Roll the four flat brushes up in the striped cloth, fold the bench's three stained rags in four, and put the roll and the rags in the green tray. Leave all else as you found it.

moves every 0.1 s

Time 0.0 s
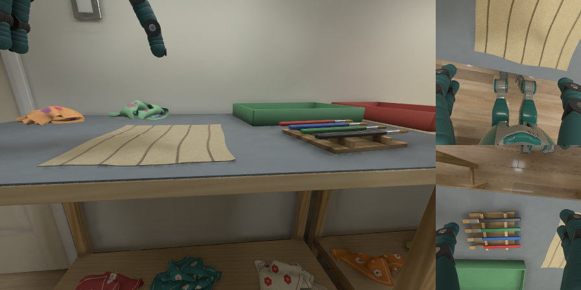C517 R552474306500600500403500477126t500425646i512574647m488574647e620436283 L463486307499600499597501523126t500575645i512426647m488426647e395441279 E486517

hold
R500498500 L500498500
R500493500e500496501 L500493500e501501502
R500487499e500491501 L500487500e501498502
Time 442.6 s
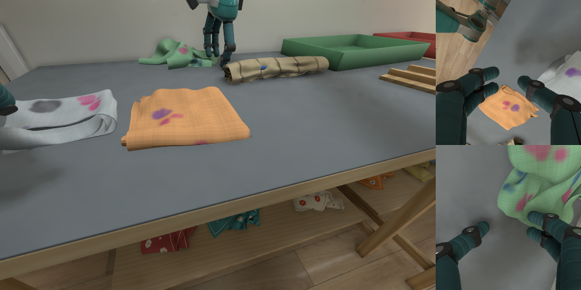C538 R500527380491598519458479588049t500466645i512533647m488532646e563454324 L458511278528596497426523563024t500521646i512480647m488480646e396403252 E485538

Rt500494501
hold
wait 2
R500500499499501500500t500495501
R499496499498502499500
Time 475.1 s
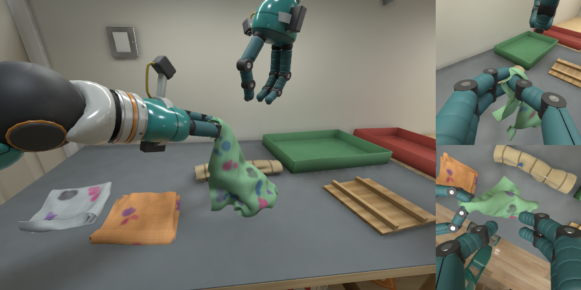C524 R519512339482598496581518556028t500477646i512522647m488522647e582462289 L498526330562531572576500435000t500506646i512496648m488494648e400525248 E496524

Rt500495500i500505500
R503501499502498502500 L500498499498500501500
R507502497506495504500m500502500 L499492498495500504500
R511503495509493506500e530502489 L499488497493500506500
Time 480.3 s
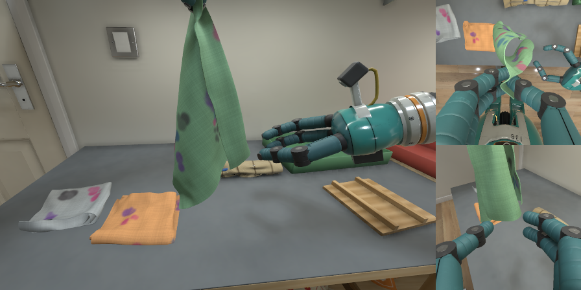C524 R522530316414537536539501592038t500472646i512527647m488527647e628495248 L493480316500600500600500507000t500505646i512497647m488494648e430437277 E496524

L500500500
hold
hold
hold
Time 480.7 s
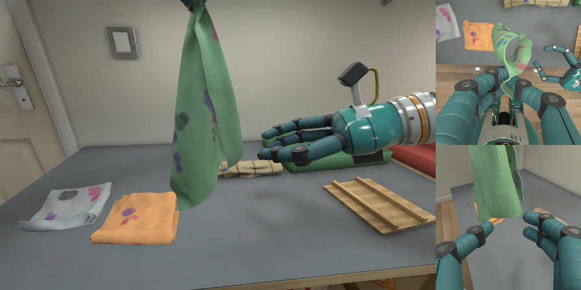C524 R522530316414537536539501592038t500472646i512527647m488527647e628495248 L493480316500600500600500507000t500505646i512497647m488494648e430437277 E496524

hold
hold
hold
hold
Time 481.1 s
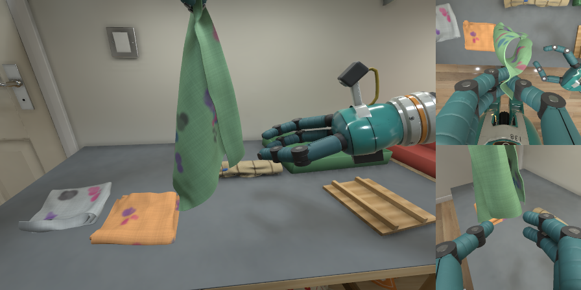C524 R522530316414537536539501592038t500472646i512527647m488527647e628495248 L493480316500600500600500507000t500505646i512497647m488494648e430437277 E496524

hold
hold
hold
hold
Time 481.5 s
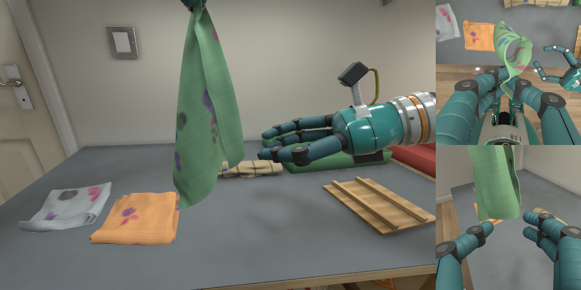C524 R522530316414537536539501592038t500472646i512527647m488527647e628495248 L493480316500600500600500507000t500505646i512497647m488494648e430437277 E496524

hold
hold
hold
hold
hold
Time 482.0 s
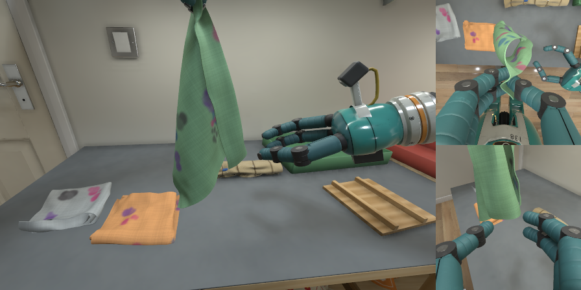C524 R522530316414537536539501592038t500472646i512527647m488527647e628495248 L493480316500600500600500507000t500505646i512497647m488494648e430437277 E496524

hold
hold
hold
hold
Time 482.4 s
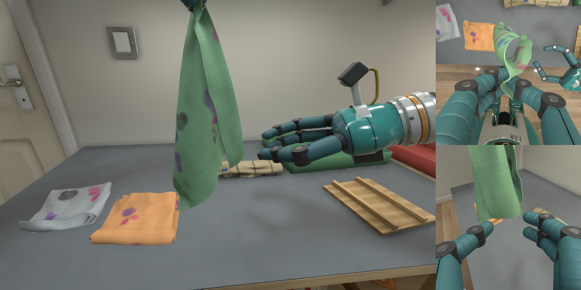C524 R522530316414537536539501592038t500472646i512527647m488527647e628495248 L493480316500600500600500507000t500505646i512497647m488494648e430437277 E496524

hold
hold
hold
hold
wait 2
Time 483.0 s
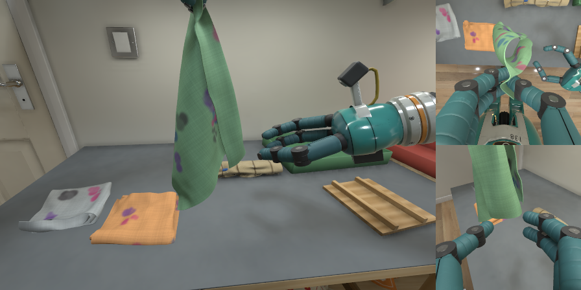C524 R522530316414537536539501592038t500472646i512527647m488527647e628495248 L493480316500600500600500507000t500505646i512497647m488494648e430437277 E496524

hold
hold
hold
hold
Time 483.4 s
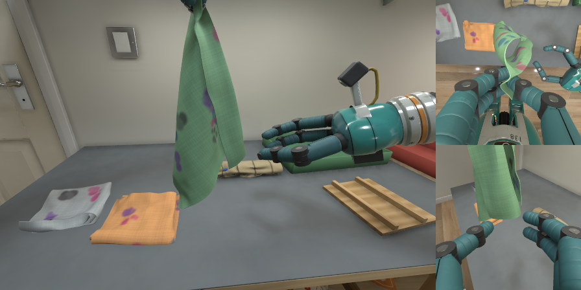C524 R522530316414537536539501592038t500472646i512527647m488527647e628495248 L493480316500600500600500507000t500505646i512497647m488494648e430437277 E496524

hold
hold
hold
hold
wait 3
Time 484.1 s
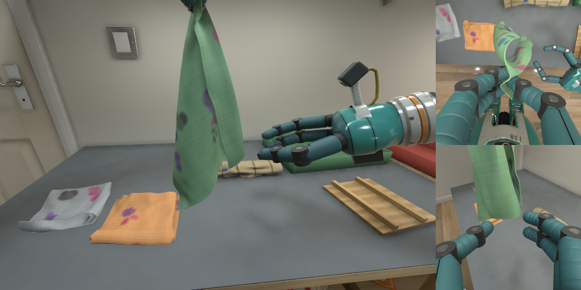C524 R522530316414537536539501592038t500472646i512527647m488527647e628495248 L493480316500600500600500507000t500505646i512497647m488494648e430437277 E496524

hold
hold
hold
hold
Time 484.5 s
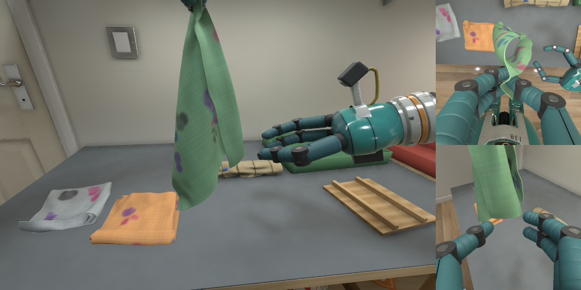C524 R522530316414537536539501592038t500472646i512527647m488527647e628495248 L493480316500600500600500507000t500505646i512497647m488494648e430437277 E496524

hold
hold
hold
hold
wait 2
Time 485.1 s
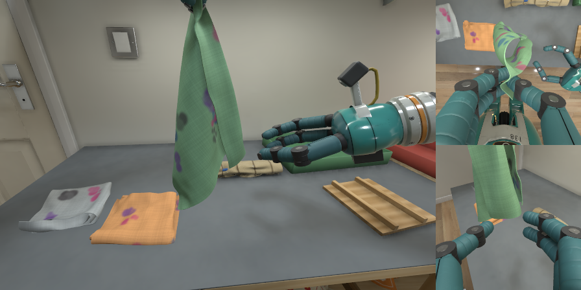C524 R522530316414537536539501592038t500472646i512527647m488527647e628495248 L493480316500600500600500507000t500505646i512497647m488494648e430437277 E496524

hold
hold
hold
hold
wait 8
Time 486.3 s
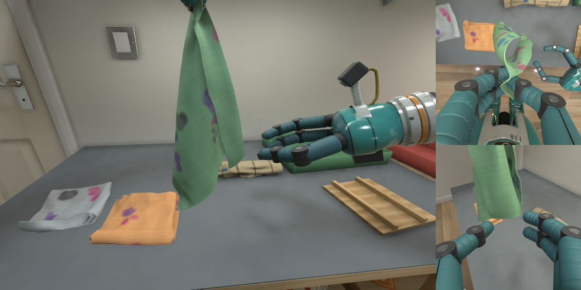C524 R522530316414537536539501592038t500472646i512527647m488527647e628495248 L493480316500600500600500507000t500505646i512497647m488494648e430437277 E496524

hold
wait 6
R501501507501495499500
R502501513501489499500
R503500514500487500500
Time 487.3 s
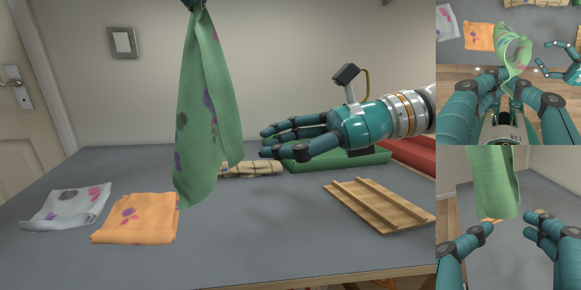C524 R522530320411538527529500596038t500472646i512527647m488527647e626500249 L493480316500600500600500507000t500505646i512497647m488494648e430437277 E496524

R503499514500487500500
R503499515500487500500
R502499515500487500500
R497500515500489500500
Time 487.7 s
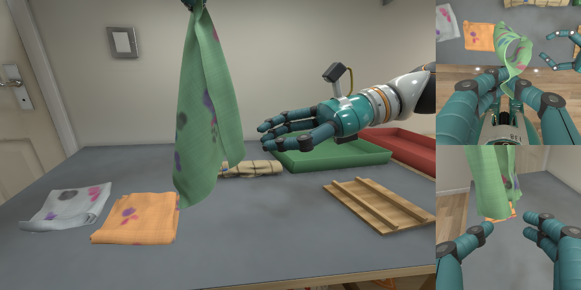C524 R523529325408537509510500600038t500472646i512527647m488527647e618505256 L493480316500600500600500507000t500505646i512497647m488494648e430437277 E496524

R492500515500490500500
R489500514500491500500
R489500515500491499500
R489500515500491499500
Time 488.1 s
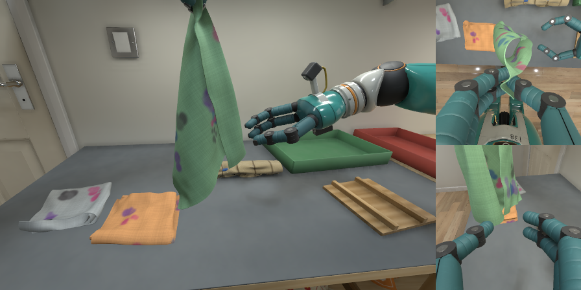C524 R519529331407537495495500600038t500472646i512527647m488527647e607506266 L493480316500600500600500507000t500505646i512497647m488494648e430437277 E496524

R489500514500492500500
R490500509500495500500
R491500505
R491500503
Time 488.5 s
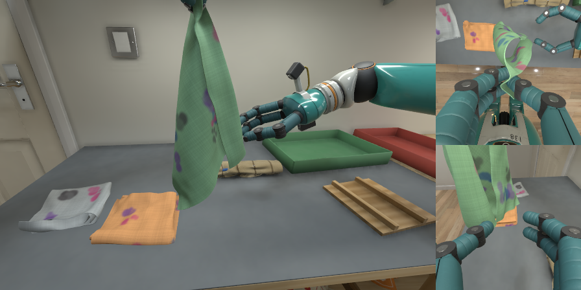C524 R514529335408537489488500599038t500472646i512527647m488527647e599505273 L493480316500600500600500507000t500505646i512497647m488494648e430437277 E496524

R490500503
R491500503
R491500502
R493500499
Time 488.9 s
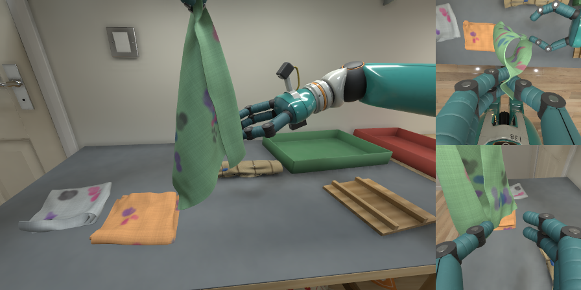C524 R510529336408537489489500599038t500472646i512527647m488527647e596505274 L493480316500600500600500507000t500505646i512497647m488494648e430437277 E496524

R495500496e503498499
R497500494
R497500494
R497501494
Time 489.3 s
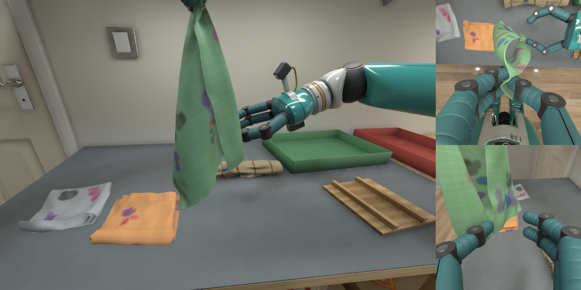C524 R508530333408537490489500599038t500472646i512527647m488527647e597505274 L493480316500600500600500507000t500505646i512497647m488494648e430437277 E496524

R497500494
R497500494
R497500495
R498500496
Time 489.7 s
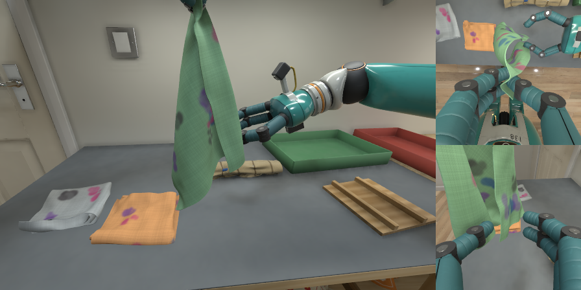C524 R507529331408537490489500599038t500472646i512527647m488527647e598506273 L493480316500600500600500507000t500505646i512497647m488494648e430437277 E496524

hold
hold
hold
hold
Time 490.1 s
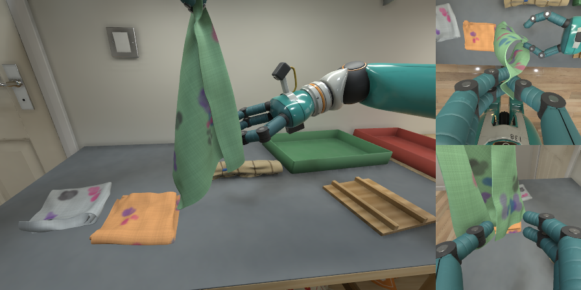C524 R507530331408537490489500599038t500472646i512527647m488527647e599506272 L493480316500600500600500507000t500505646i512497647m488494648e430437277 E496524

hold
hold
hold
hold
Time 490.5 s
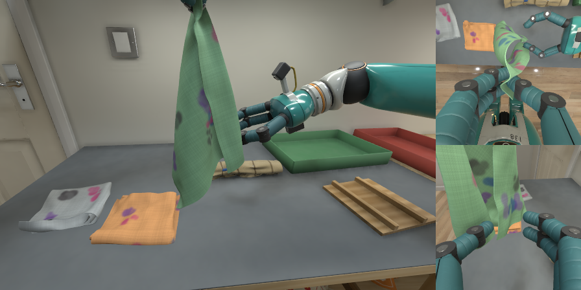C524 R507530331408537490489500599038t500472646i512527647m488527647e599506273 L493480316500600500600500507000t500505646i512497647m488494648e430437277 E496524

hold
hold
hold
hold
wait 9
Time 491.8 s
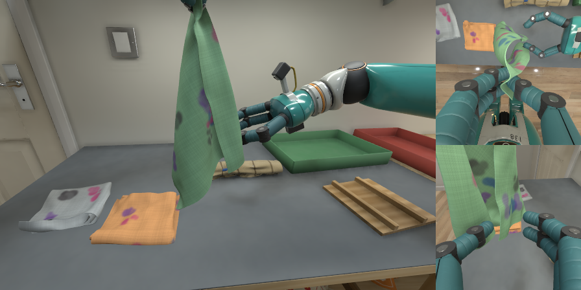C524 R507529331408537490489500599038t500472646i512527647m488527647e599506273 L493480316500600500600500507000t500505646i512497647m488494648e430437277 E496524

hold
hold
hold
hold
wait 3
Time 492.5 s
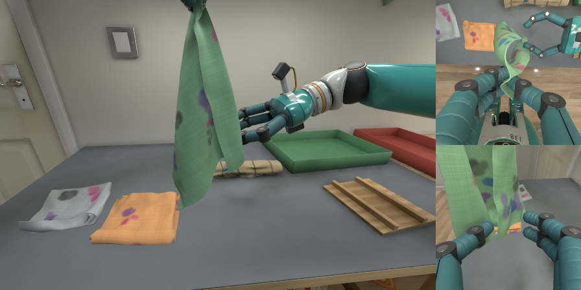C524 R507530331408537490489500599038t500472646i512527647m488527647e599506273 L493480316500600500600500507000t500505646i512497647m488494648e430437277 E496524

hold
hold
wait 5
R497500501
R494501502
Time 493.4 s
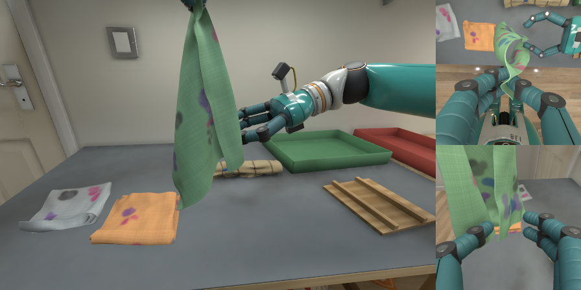C524 R507529331408537490489500599038t500472646i512527647m488527647e598506273 L493480316500600500600500507000t500505646i512497647m488494648e430437277 E496524

R493501503
R493501503
R494500502
R495500502
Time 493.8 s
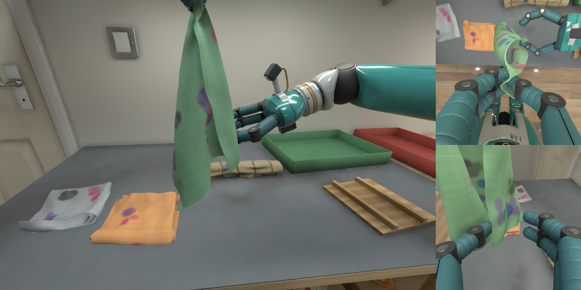C524 R504530332408537489489500599038t500472646i512527647m488527647e596506274 L493480316500600500600500507000t500505646i512497647m488494648e430437277 E496524

R495500503
R495501503
R498500500500501500500t500506499i500495499m500495499
R500500498500502500500t500503500i500497500m500496500
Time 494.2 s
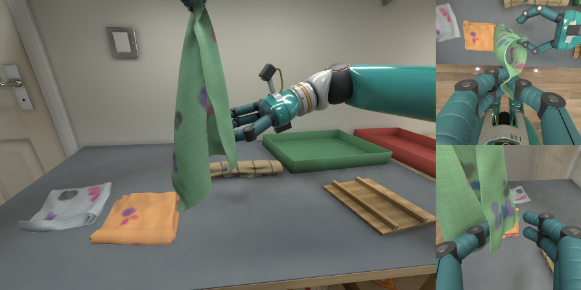C524 R502530333408537490489500599037t500473645i512526647m488527647e594506275 L493480316500600500600500507000t500505646i512497647m488494648e430437277 E496524

R501500497500502500500t500501500i500499500m500499500
R501500497500502500500t500506499i500495499m500495499
R501500497500502500500t500503500i500497500m500497500
R501500497500502500500t500504500i500496500m500495500
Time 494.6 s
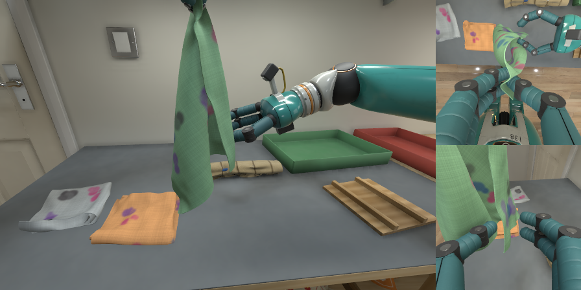C524 R502530332408537493492500600027t500478645i512522646m488522646e597507273 L493480316500600500600500507000t500505646i512497647m488494648e430437277 E496524

R501500497500502500500t500503501i500497501m500496501
R501500497500502500500t500504500i500496500m500496500
R501500497500502500500t500504500i500495500m500495500
R501500497500502500500t500505500i500495500m500495500
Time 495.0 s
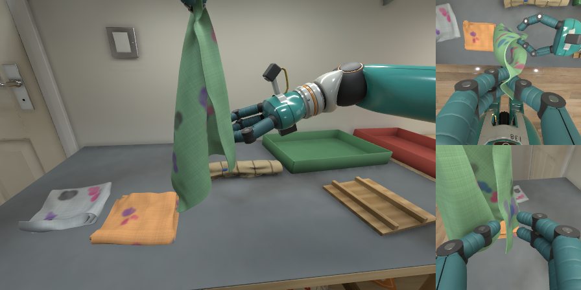C524 R503530330407537496496500600019t500482645i512518646m488518647e599507271 L493480316500600500600500507000t500505646i512497647m488494648e430437277 E496524

R501500497500502500500t500505500i500495500m500495500
R500500497500502500500t500504500i500495500m500495500
R500500498500502500500t500505500i500495500m500495500
R501500498t500505500i500495500m500495500
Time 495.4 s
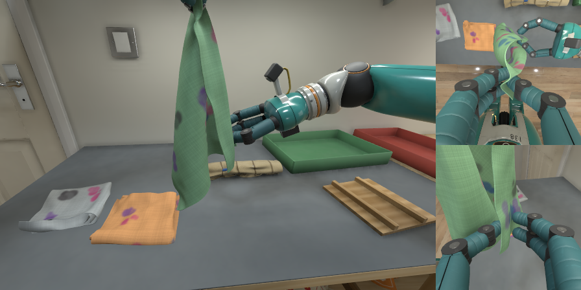C524 R503530329407538499499500600008t500487645i512512647m488512647e601507270 L493480316500600500600500507000t500505646i512497647m488494648e430437277 E496524

R501500498500501500500i500495500m500495500
Rt500505500i500495500m500495500
Rt500505500i500495500m500495500
Ri500495500m500495500
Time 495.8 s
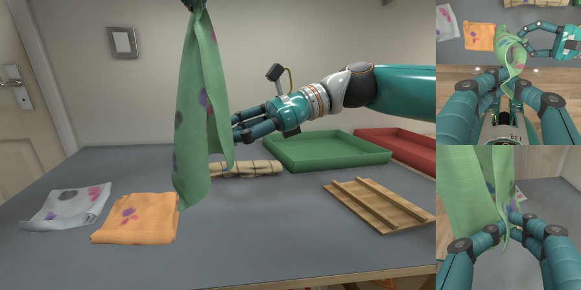C524 R503530329407538500500500600000t500492645i512507647m488507647e602508269 L493480316500600500600500507000t500505646i512497647m488494648e430437277 E496524

Rt500505500i500495500m500494500
Rt500506499i500494499m500494499
Rt500506498i500495498m500495498
Rt500515493i500488495m500488494
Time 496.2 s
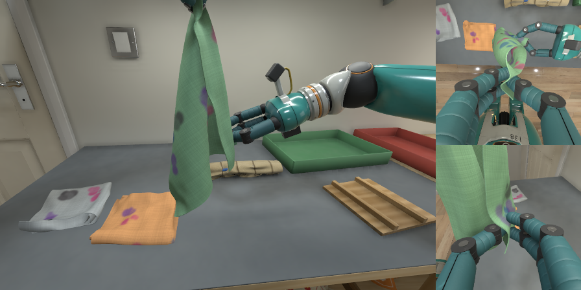C524 R503530329407538499500500600000t500493647i512505648m488505648e602508269 L493480316500600500600500507000t500505646i512497647m488494648e430437277 E496524

Rt500522488i500482491m500482491
Rt500523486i500481490m500480490
R499498501502497498500m500481490 L500500498
R498495502505493495500t500522487 L500500494
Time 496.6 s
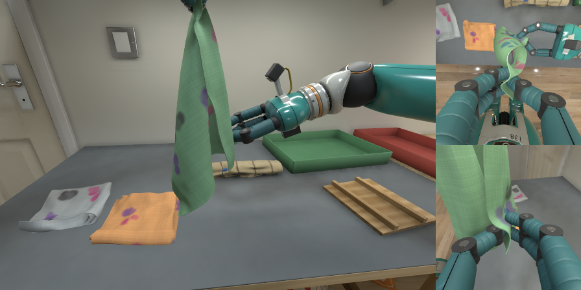C524 R503530329408539498498499600000t500495646i512504647m488504647e601507270 L493480316500600500600500507000t500505646i512497647m488494648e430437277 E496524

R497492503507490492500 L500500491
R497491503508488491500 L500500489
R496491503508488491500 L500500489
R496491503508488491500 L501500490
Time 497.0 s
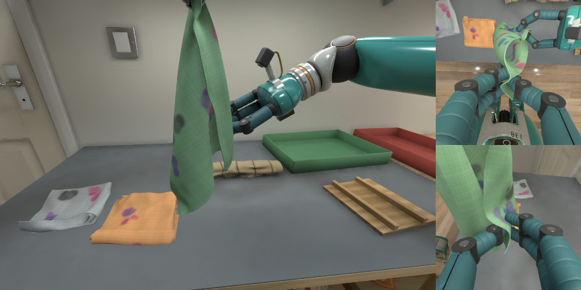C524 R502526330414550488480489597000t500496646i512504647m488504647e596500277 L493480312500600500600500507000t500505646i512497647m488494648e428436277 E496524

R496491503509489491500 L501500490
R496491503509489491500 L500500490
R496492503508488491500e484478514 L500500490e496495497
R496491502508488491500 L500500490
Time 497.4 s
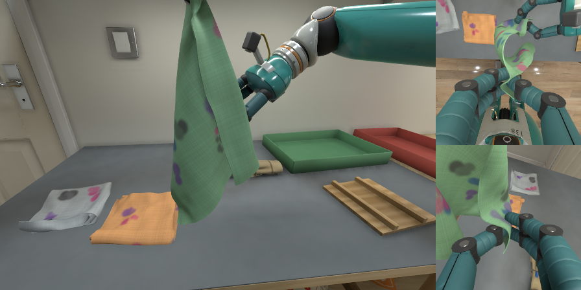C524 R500523331425563481461481590000t500496645i512504647m488504647e590491283 L493480307500600500600500507000t500505646i512497647m488494648e426435276 E496524

R496490502508489491500 L500501489
R494491502508488490500 L501504488499499500500
R493490502508488490500 L500506488
R493490502509488491500 L500506488500499500500
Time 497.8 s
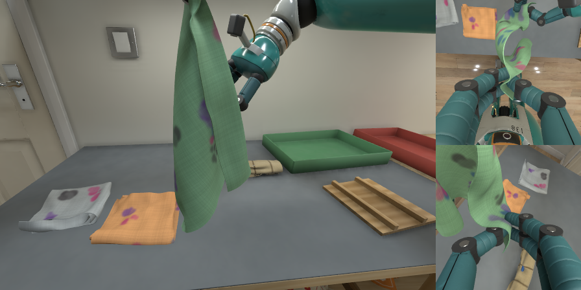C524 R498519332438575477443478579000t500496645i512504647m488504647e581483288 L493482302500600500600500508000t500505646i512497647m488494648e424435275 E496524

R493490501509488491500 L500506487
R493490501509488490500 L500506487500499500500
R493490501509487490500 L500506488
R493491501508487491500 L500506488500499500500
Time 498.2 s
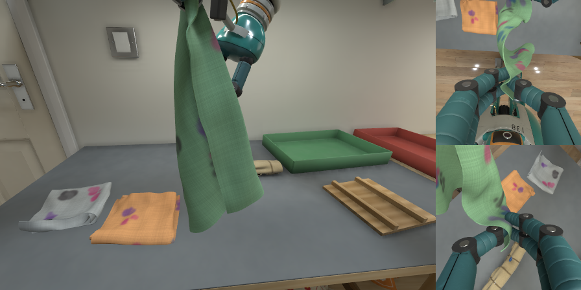C524 R496515332454586477426477563000t500497645i512504647m488504647e572475291 L493484297500600500600500510000t500505646i512497647m488494648e422435275 E496524

R493491501508488491500 L501507488
R493490501509488490500 L501506488500499500500
R493490501509489491500 L500508489499498500500
R494492500507490492500 L499511490
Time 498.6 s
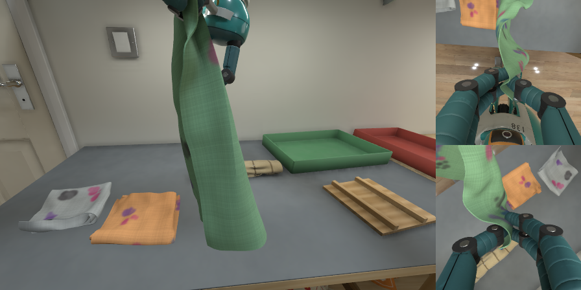C524 R493511333470594482413482546000t500497645i512504647m488504647e563467292 L493488292500600500599500511000t500505646i512497647m488494648e420436275 E496524

R495494500506490493500 L500514492499498500500
R496493501507491493500 L500515493
R496493501507491493500 L500515493499498500500
R496493501507491493500 L500514493499498499500
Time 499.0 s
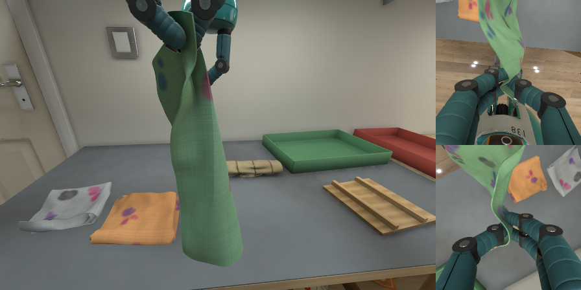C524 R491508333483598488406488531000t500497645i512504647m488504647e557463292 L493494288500600499599501514000t500505646i512497647m488494648e419438275 E496524

R495494500506491493500 L500514493499498499500
R495493500506490493500 L499514492499498500500
R496493501507490493500 L500514492499498500500
R496493500507491493500 L500515493
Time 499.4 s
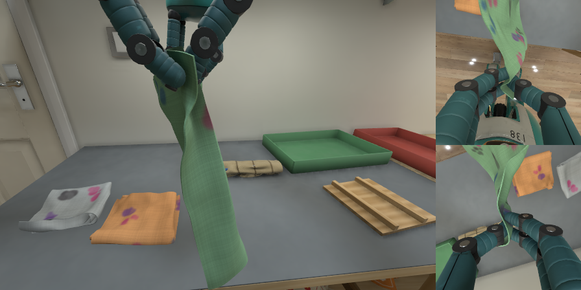C524 R490505334495600496401495516000t500497645i512504647m488504647e551458291 L493500285500600497599500517000t500505646i512497647m488494648e418441276 E496524

R497495500505493494500 L500512494499499500500
R498498500
hold
hold
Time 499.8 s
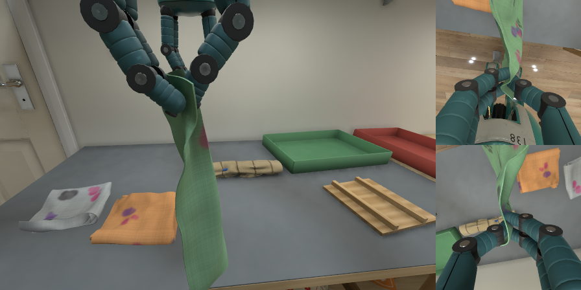C524 R489504334500600500401500510000t500497645i512504647m488504647e549457291 L493503283500600496598500518000t500505646i512497647m488494648e418443277 E496524

hold
E491511
E474533
E459553
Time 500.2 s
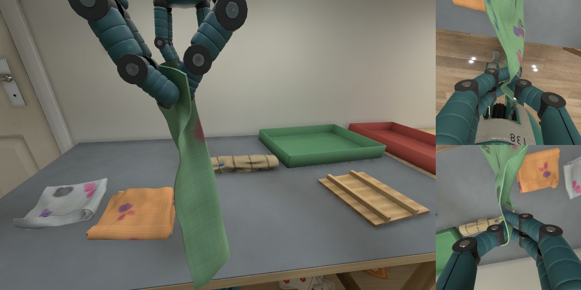C527 R485503334500600500400500506000t500497645i512504647m488504647e546456293 L491502283501600496598500521000t500505646i512497647m488494648e416442274 E494527

E456556
E469539
hold
hold
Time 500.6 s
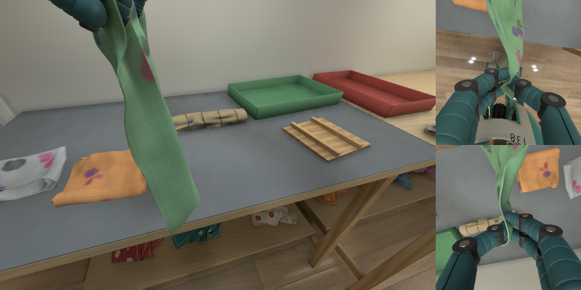C537 R469498332500600500400500491000t500497645i512504647m488504647e536452300 L482498283501600497593500536000t500505646i512497647m488494648e410438262 E485538

hold
hold
hold
hold
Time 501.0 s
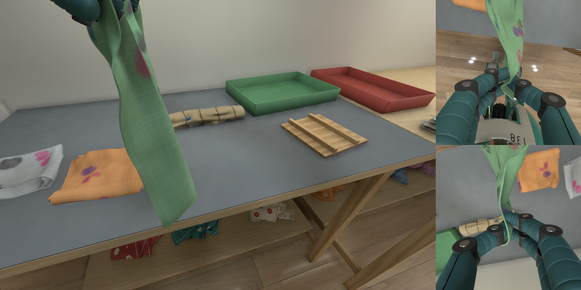C538 R469498332500600500400500491000t500497645i512504647m488504647e536451301 L482498283501600497593500536000t500505646i512497647m488494648e410437262 E485538

hold
hold
R500504500e502498500 L500505500
R501508501 L501510500499500500500
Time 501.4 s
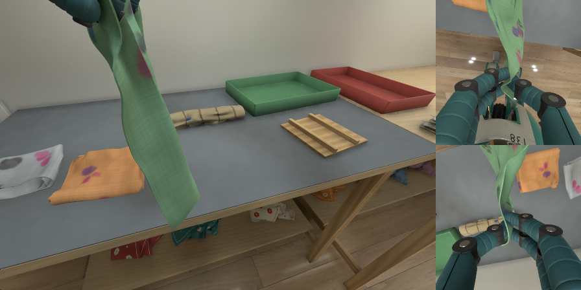C538 R469499332500600500400500491000t500497645i512504647m488504647e536451301 L482499283501600497593500536000t500505646i512497647m488494648e410438262 E485538

R501510501 L501512499
R501511501 L502512499499500500500
R504511501 L504512500
R507511502 L507511502
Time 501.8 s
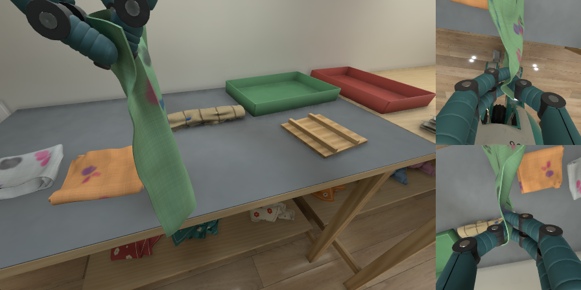C538 R470504332500600500400500491000t500497645i512504647m488504647e537453302 L483504282501600495593501536000t500505646i512497647m488494648e411441263 E485538

R508510502 L508511502
R507510502 L507511502e507503504
R507511502 L507512502e507503504
R508511502 L508511503
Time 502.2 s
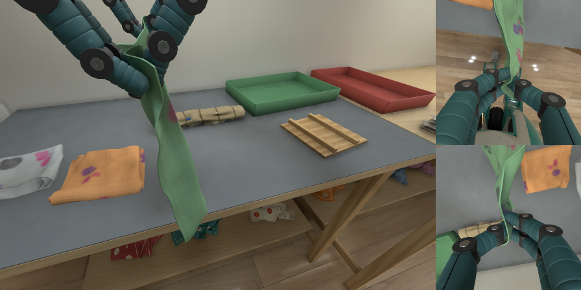C538 R473508333500600500400500491000t500497645i512504647m488504647e541456303 L486509283501600495593501536000t500505646i512497647m488494648e414443265 E485538

R511512503 L511513503
R514513504 L514514504
R516514505 L516514505
R517515505 L517514505
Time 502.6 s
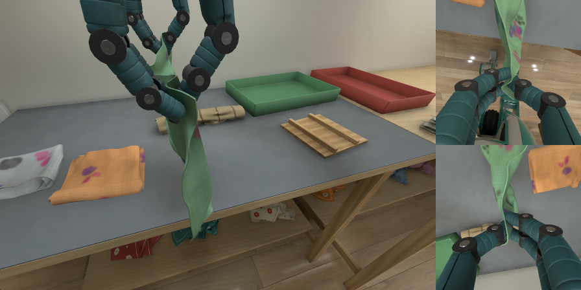C538 R479514335500600500400500491000t500497645i512504647m488504647e547459304 L492515285501600495593501536000t500505646i512497647m488494648e420446269 E485538

R516515505 L516514504
R516514505 L516514504
R516514504 L516515505
R516515504 L516515505
